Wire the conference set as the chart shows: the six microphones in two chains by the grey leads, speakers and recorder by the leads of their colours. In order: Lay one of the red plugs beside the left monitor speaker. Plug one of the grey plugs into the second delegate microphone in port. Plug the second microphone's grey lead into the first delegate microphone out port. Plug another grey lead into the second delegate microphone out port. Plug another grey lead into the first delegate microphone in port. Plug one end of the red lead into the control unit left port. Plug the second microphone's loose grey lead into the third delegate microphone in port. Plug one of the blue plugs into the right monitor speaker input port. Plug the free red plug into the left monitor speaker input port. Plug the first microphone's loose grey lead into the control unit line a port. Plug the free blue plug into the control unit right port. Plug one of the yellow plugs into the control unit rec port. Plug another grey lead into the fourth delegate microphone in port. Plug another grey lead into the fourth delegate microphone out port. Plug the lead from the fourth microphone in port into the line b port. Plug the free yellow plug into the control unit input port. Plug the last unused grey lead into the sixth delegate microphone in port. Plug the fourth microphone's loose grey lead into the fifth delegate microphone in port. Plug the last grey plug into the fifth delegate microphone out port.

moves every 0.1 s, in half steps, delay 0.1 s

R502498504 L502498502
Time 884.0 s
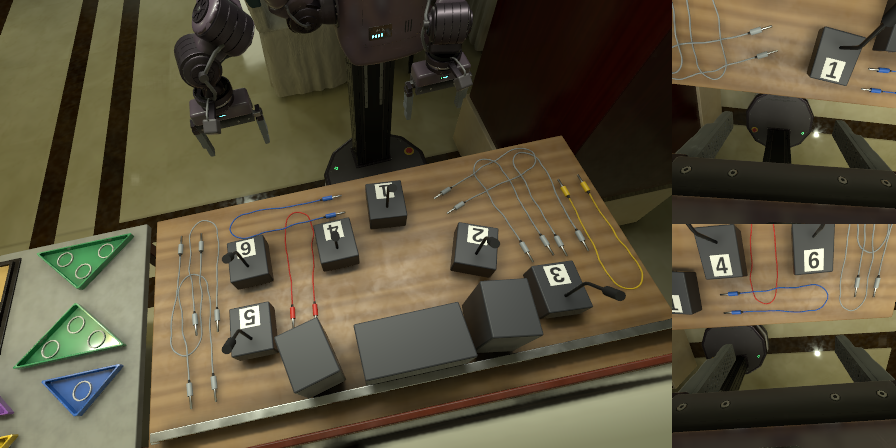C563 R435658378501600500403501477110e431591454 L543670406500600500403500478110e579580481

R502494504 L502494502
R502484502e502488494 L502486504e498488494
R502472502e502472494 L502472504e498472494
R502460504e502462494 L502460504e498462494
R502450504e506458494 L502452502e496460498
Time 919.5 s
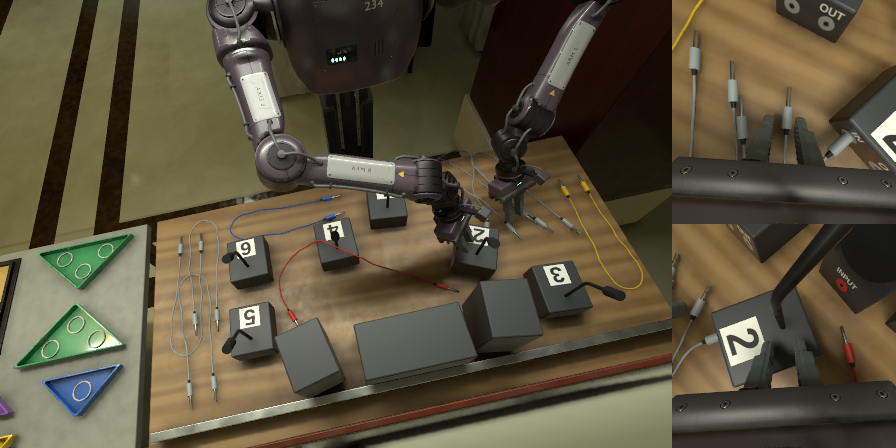C563 R566724344544586475451500413022e462642354 L602734368525587457414500449023e626626446

hold
R497498504 L494498501
L493498503
hold
R498498502
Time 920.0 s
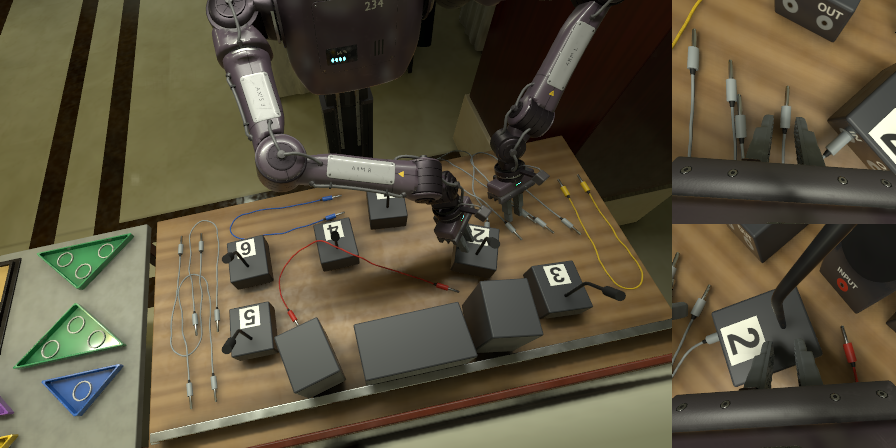C563 R566724344544586475451500413022e462642354 L601734368525587457414499449023e626626446

hold
L498500500
L498512498
L497526493
L500538492
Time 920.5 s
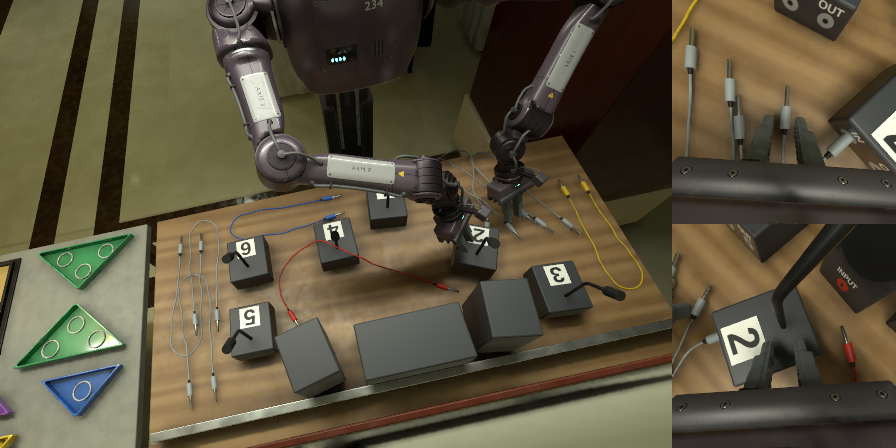C563 R566724345544586475451500413022e462642354 L601737367525587457414499449023e626628444

L500544492500498498494
L501534494
L500520498
L500508502
hold
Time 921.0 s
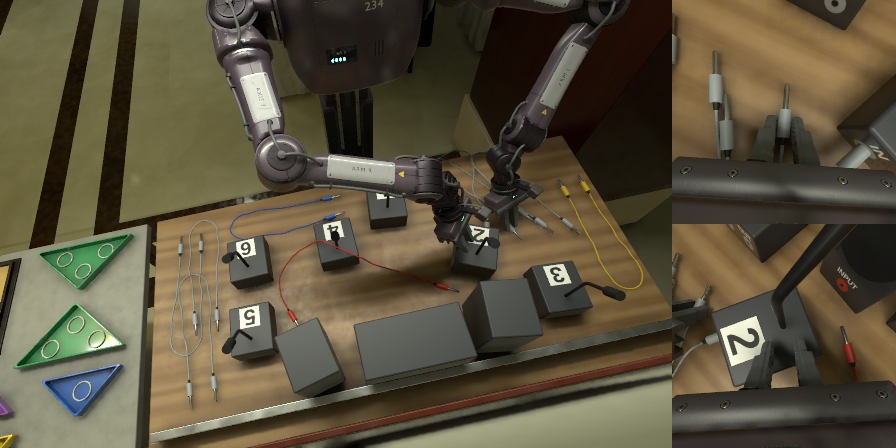C563 R566724345544586475451500413022e462642354 L602745366526587457415500448017e625633440

L498502502500500500483
hold
hold
hold
hold
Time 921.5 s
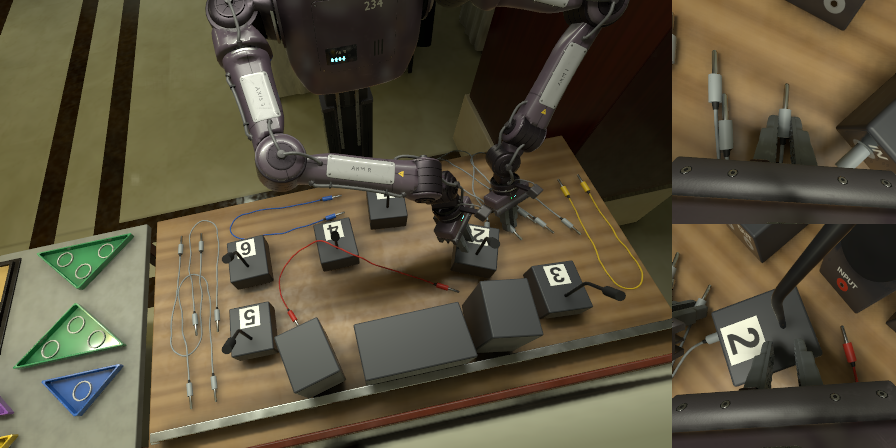C563 R566724345544586475451500413022e462642354 L602745366526586457415500448012e625633440

hold
R500498502 L495484505500508500500
R502498502500498500500 L488466508500514500500
L480452510500522500500
R500496502500498500500 L471450515500532500500
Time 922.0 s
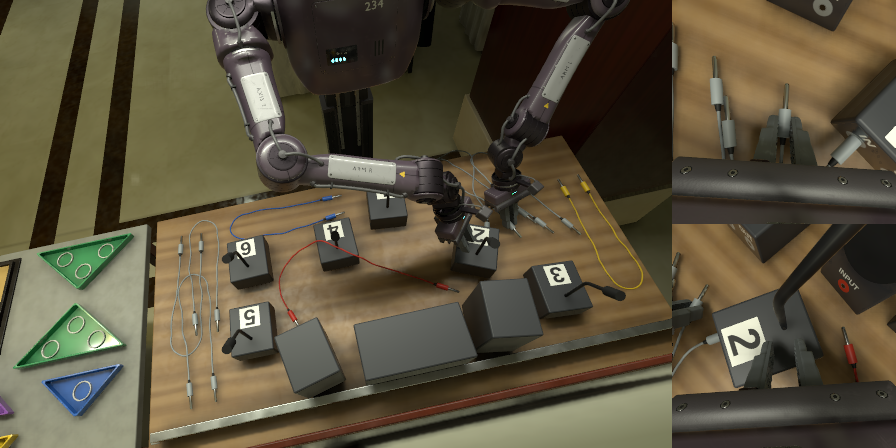C563 R566724345544587476451500413022e462642354 L600739367522587455410500457012e626628444

L461460521500536500500
L454476527500536500500
L451490533500534500500
R498502502 L448496535498534500500
R498516502 L446498534498536500500
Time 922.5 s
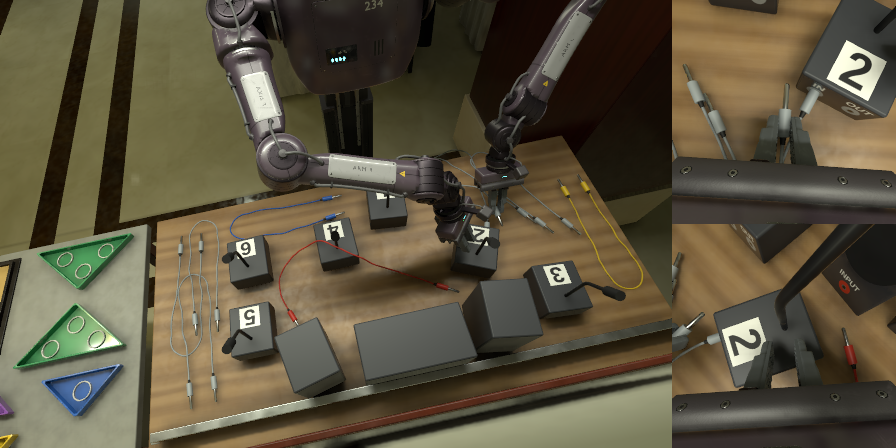C563 R566724344544587476452500412022e462642354 L588733374506587450401500489012e626622451

R498528502 L447500532500536500500
R498528502e513506507 L446504524500534500500
R500522502 L449514518500534500500
R500526500 L463524503500526502500
R500534498500500502500 L482530488500518502500
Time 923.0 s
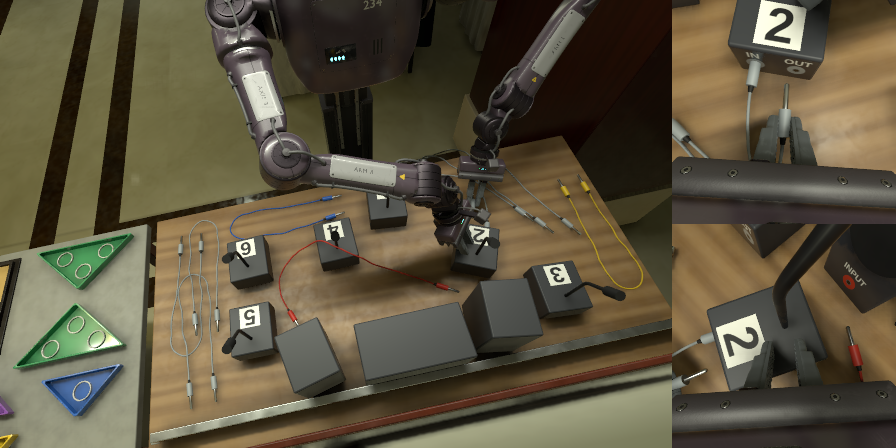C563 R567728345545586475452500412022e464644355 L575736379490586451402500520012e626624450

R500536498 L494522487
L501508494502502500500
hold
hold
hold
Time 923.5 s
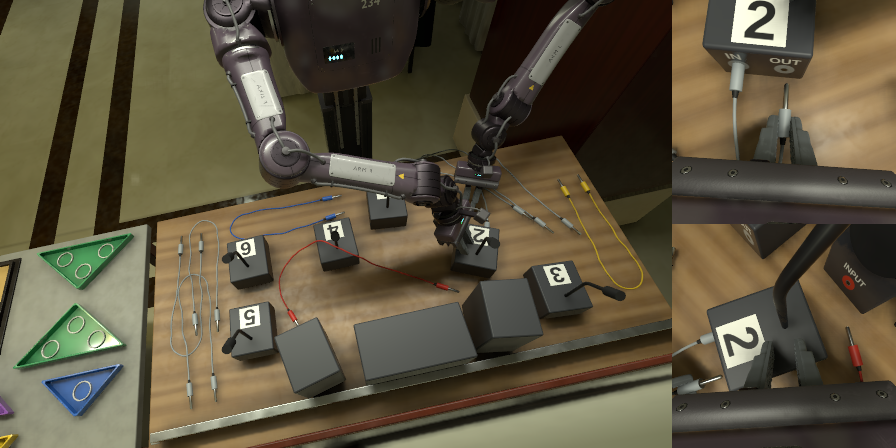C563 R567728345545586475452500412022e464644356 L573738378488587451403500524012e626627448

L502500498500500500500
hold
hold
hold
hold
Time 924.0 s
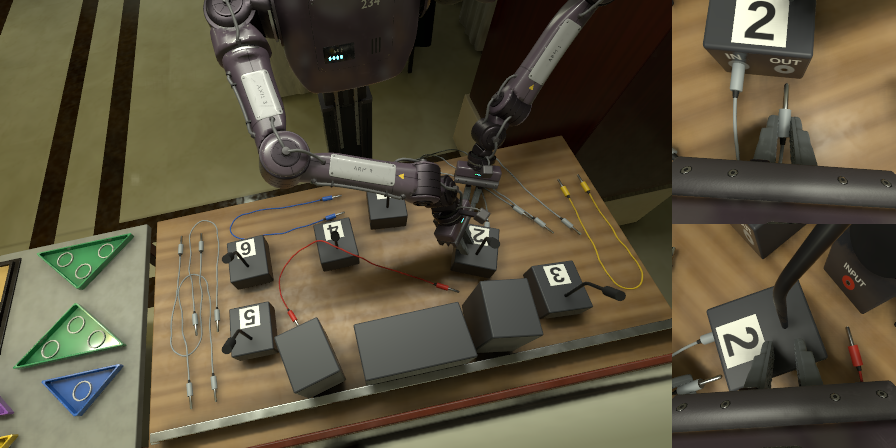C563 R567728345545586475452500412022e464644356 L573738378488587451403500524012e626627448

hold
hold
hold
hold
hold
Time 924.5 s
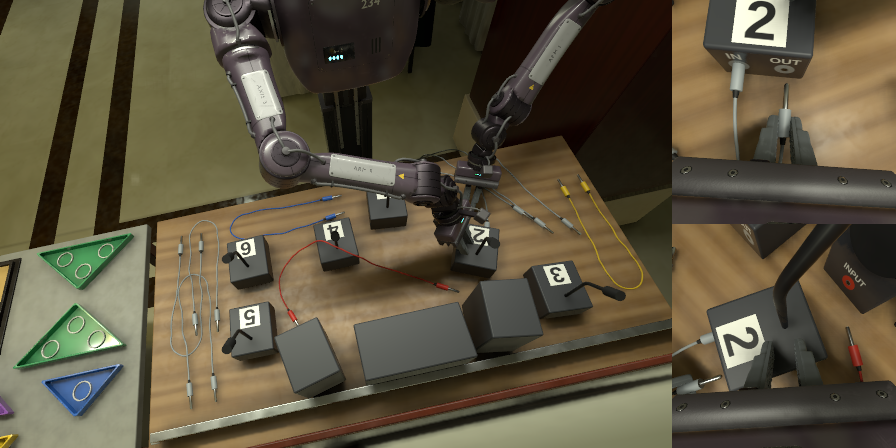C563 R567728345545586475452500412022e464644356 L573738378488587451403500524012e626627448

hold
L505502493
L509502485500502500500
L505502483
L499502484
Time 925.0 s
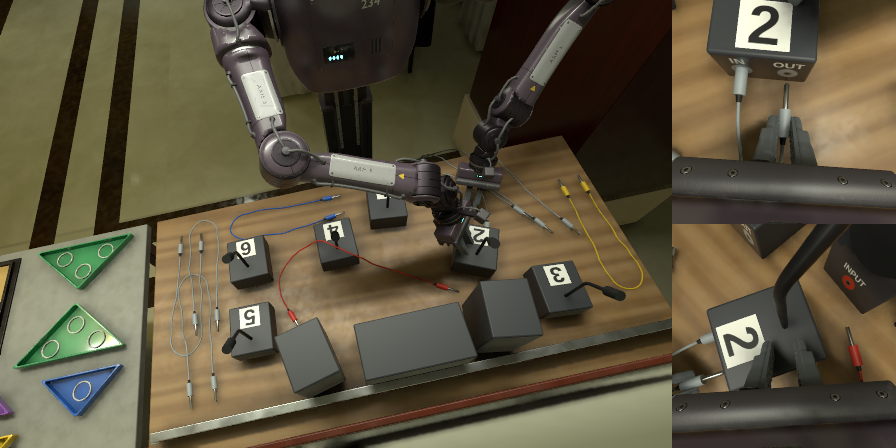C563 R567728345545586475452500412022e464644355 L574739376488587451403500525012e626627448

L498502479e500506482
L497502475
L496500471
R502536498 L494500466
R502536500 L495500464
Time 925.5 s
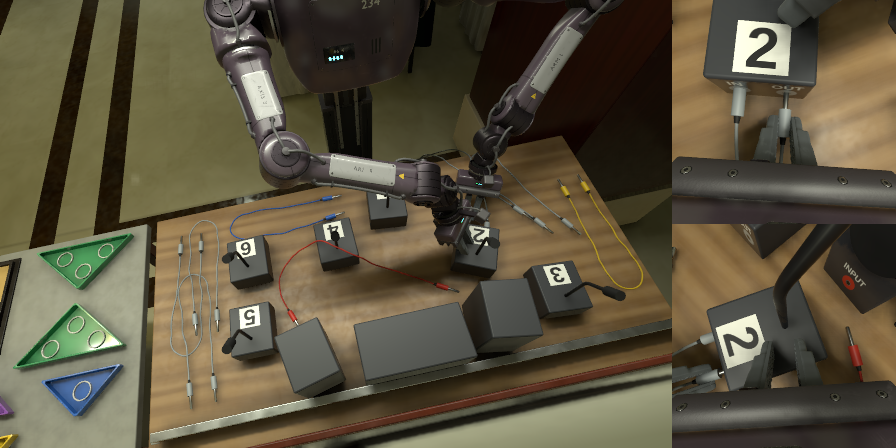C563 R567728345545586475452500412022e464644355 L573739370488587452403500525012e625629443

R503536505 L493500456
R505536507 L493498454
R506538509 L490496447
R506538509 L492496447
hold
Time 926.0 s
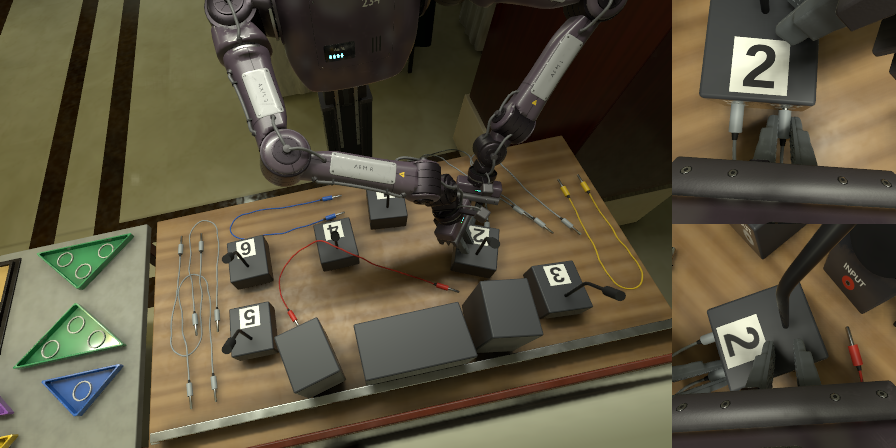C563 R567728345545586474451499413021e464644356 L572739366489588454403500525013e625632439

hold
L500496482
R504534509 L503496495
R501518506 L503496496
R498498502 L503496496
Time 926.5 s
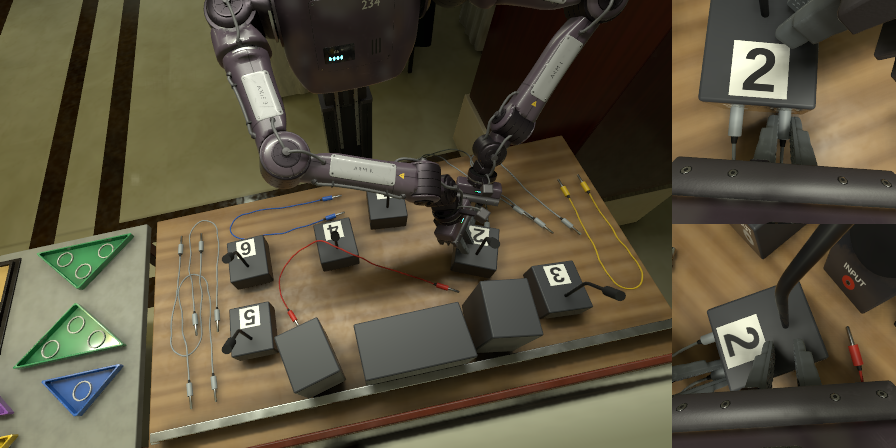C563 R567728345544586475451499413021e464644355 L572739366488587453403500525012e625631440

R496476501
R499460506500498500500 L504496501
R506468520500492500500e505482495 L506496520498488498500
R513488535500484500500e516488501 L508494540498480498500
R519498547500480500500e519494506 L511496557498478498500
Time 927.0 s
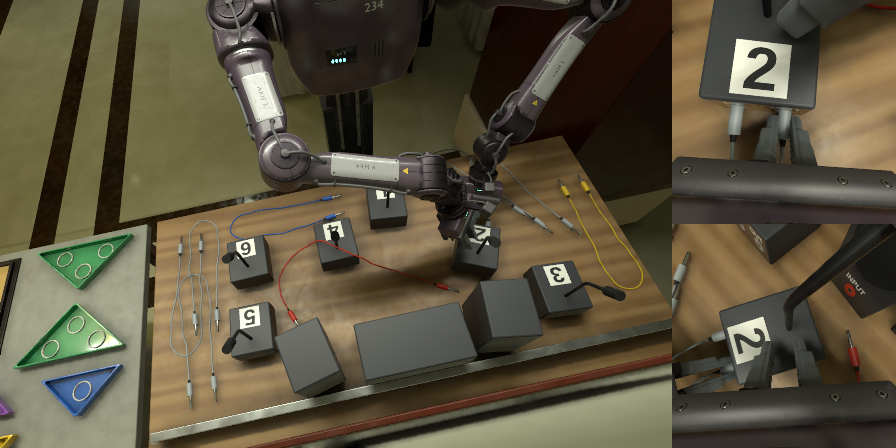C563 R569723348545587479457500410022e464641354 L573739369490587451402500519012e625630443

R520498545500482500500 L510496553500478500500
R511498529500488500500 L504496521500486500500
L499498485
L498498477
hold
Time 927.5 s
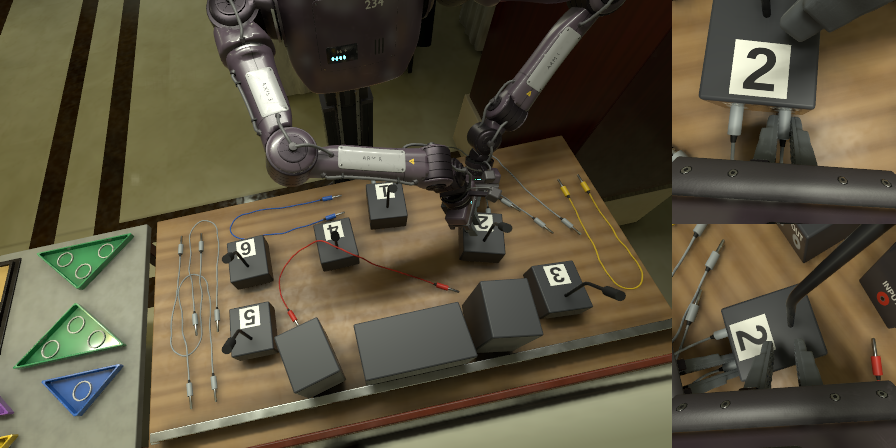C563 R572723355546587483466500406022e467641355 L574739374495587451400500510012e625629445

hold
hold
L498498498498500500510
hold
hold
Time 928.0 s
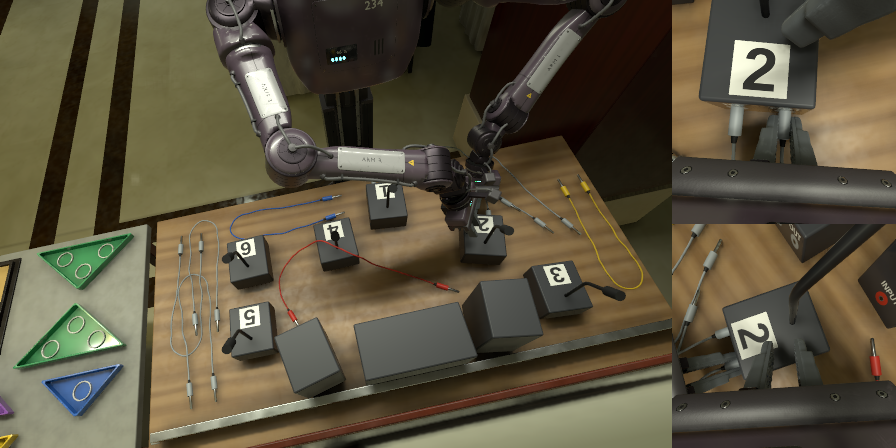C563 R572723354546587483466500406022e467641355 L574739373495587451400500510012e625629445

hold
hold
R497498505
R489498524
R479498545 L498496508
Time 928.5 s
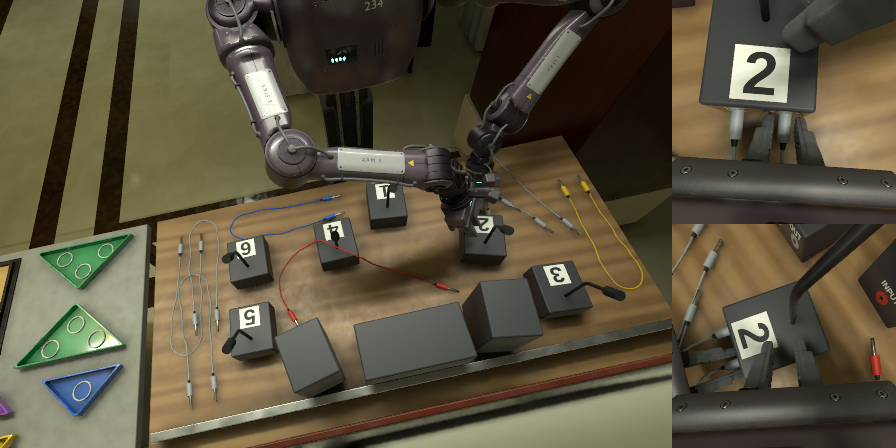C563 R571723356546587483466500406022e466641355 L574739373495587450400500510022e625630444

R468498567499498496500 L504478521
R461498584497494493500e471510494 L516464532500498500500
R457496591496486487500e459504490 L540468524500488500500
R456496589494480480500e447502487 L563482511500476500500
R451500584494476476500e441500488 L572494496500468500500
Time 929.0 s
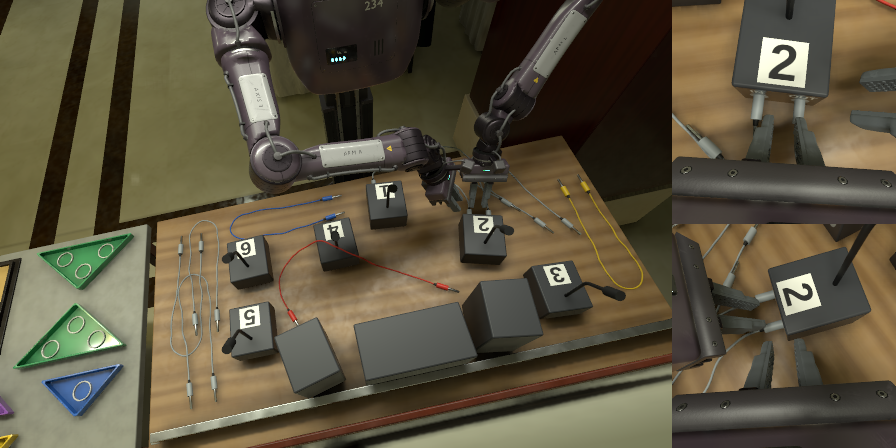C563 R561722378556581485475500403022e456643353 L583733378500587450400500500022e626621452

R444500578496476477500e441494488 L572500488500464500500
R435502571496476477500e441490490 L572500488500462500500
R428502565499476475500e436494495 L571500490500462500500
R418502551499476475500e409512508 L569500489498462500500
R414502532499476475500e377526524 L570502487500462498500
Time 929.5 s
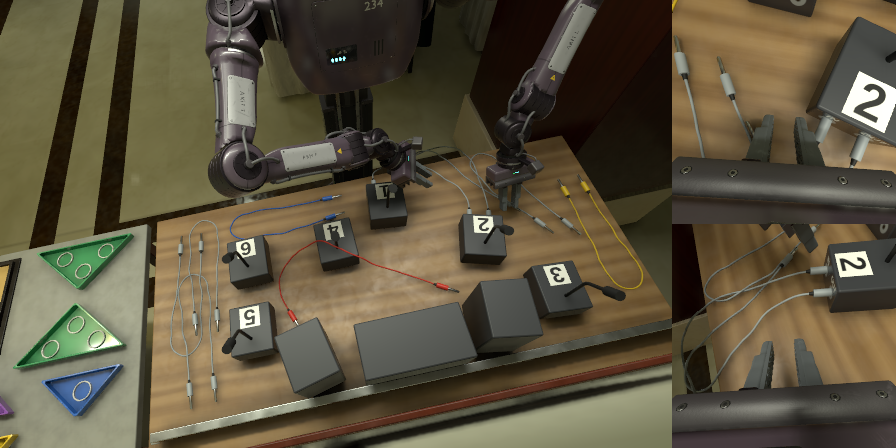C563 R542723396574567498498500400022e436643352 L603733374517586453406499465022e626620453

R412502503500482480500e362520538 L570502487500464498500
R415502475500490488500e369504545 L568500487500464500500
R436500461501494494500e400492539 L559500491500468500500
R461500462e438490526 L544500494500476500500
R482500476e471494513 L525500499500488500500
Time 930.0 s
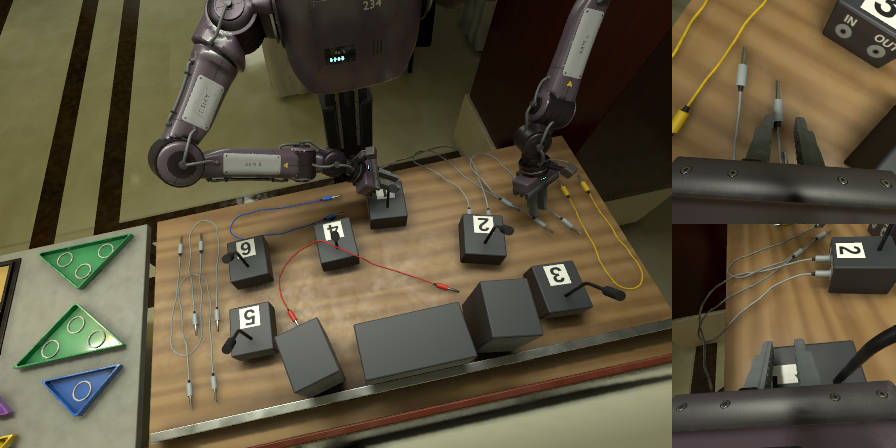C563 R523723390581559506507500400022e406644361 L620734371530587460421500439022e626621451

L508498500500496498500
hold
L496498501500500500500
hold
L498500502
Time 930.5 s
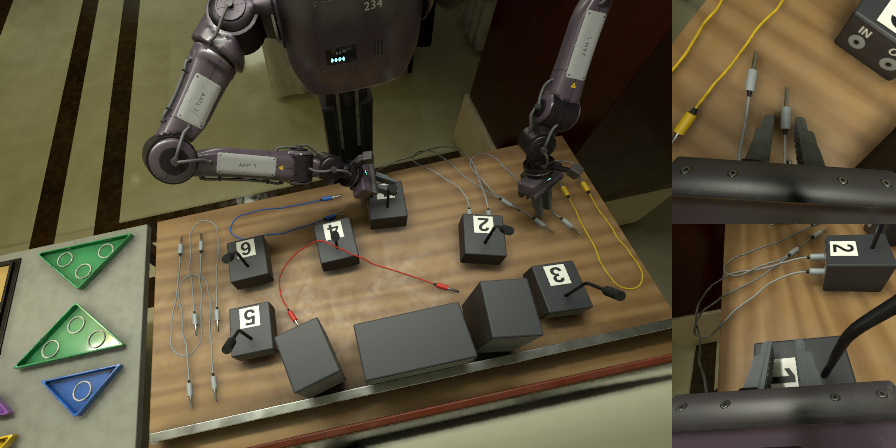C563 R523723389580559506508500400022e405644362 L621734371531587461422500437022e626621450

L498514498500498500500
L497528495
L499538494500496500500
L499542494500494500494
L499534496
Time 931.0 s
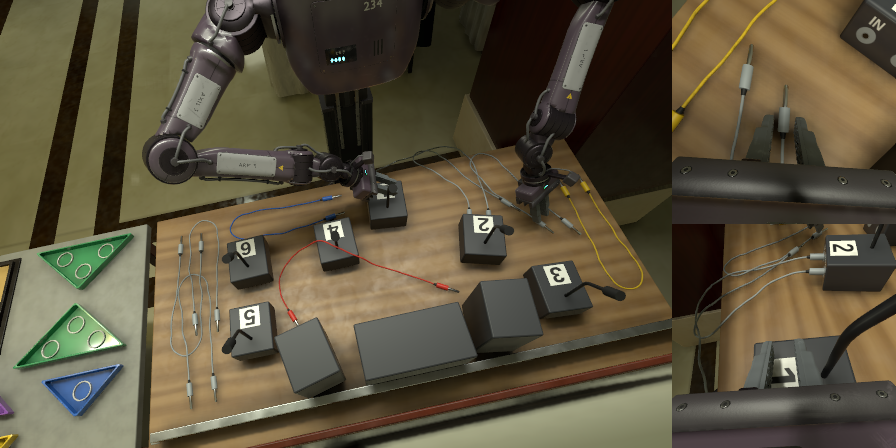C563 R523723389580559506507500400022e405644362 L622742369532587462424500435022e626627445

L500520498
L500508502
L498502502
hold
L498500502500500500484
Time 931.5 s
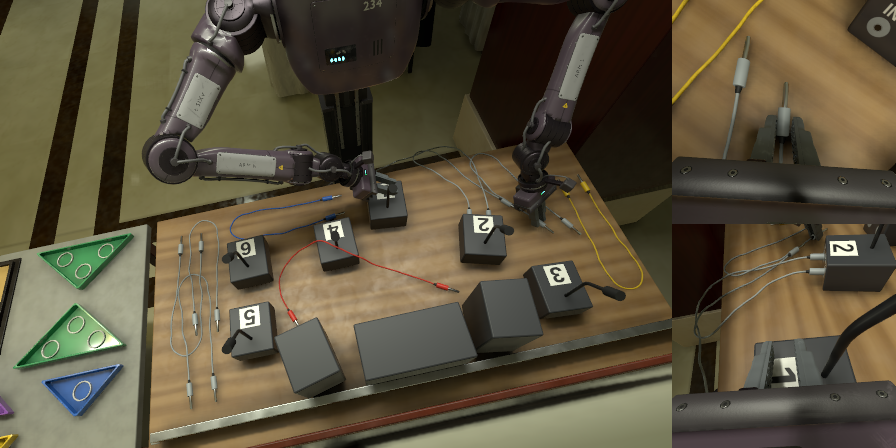C563 R523723389580559506507500400022e405644362 L622745369533587462425500434016e626629444

hold
hold
hold
hold
hold
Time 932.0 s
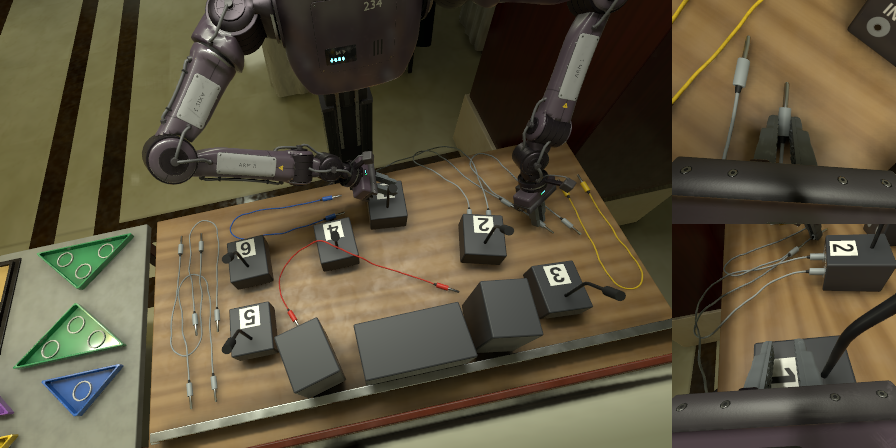C563 R523723389580559506507500400022e405644362 L622745369533587462425500434012e626629444

L491474504500502502500
R498498500498500500500e492506509 L484446509498506502500
R498498502e489512514 L478418516495510503500
Re492510511 L469404524495514505500
L455410532495516507500
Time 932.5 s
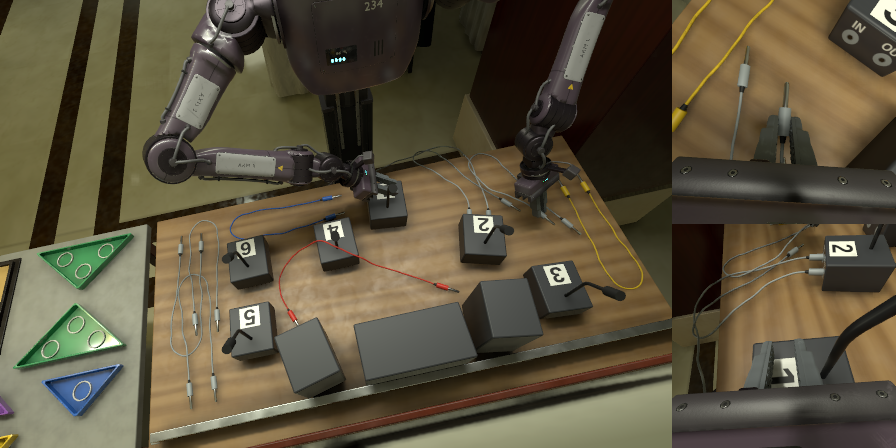C563 R523723389580559506507500400022e403645364 L617729372528586458420496440012e626618454

L441428539494516509500
R498500500 L422456544494516509500
L407480547496516507500
L399492547496516507500
L399494547494516509500
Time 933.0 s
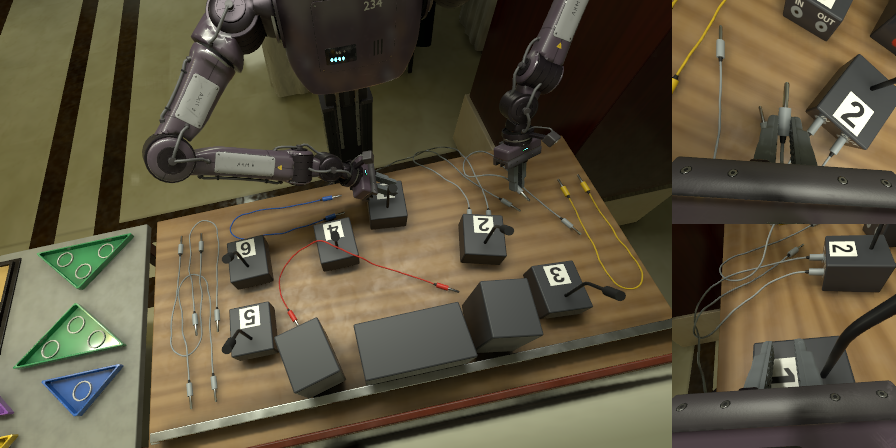C563 R523723389580559506507500400022e403646364 L596718384514586451413487453012e623608464

L398500549494516509500
L400508550496516509500
L400518550496516509500
L403524548496516509500
L405528548496516509500
